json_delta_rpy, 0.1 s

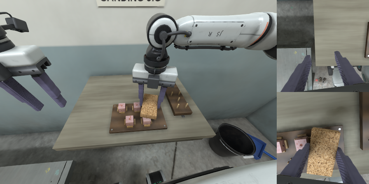R 380 -116 65, 0 0 -100, -39 -92 0, 61. L 388 219 138, 0 0 -100, 0 -100 0, 57. Base. Head -12 44. Camera 149 -17 369, 70 -15 -69, -21 -98 0

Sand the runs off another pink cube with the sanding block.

{"right": {"position": {"x": -10.2, "y": 4.6, "z": 0.0}, "grip": 0.24}}
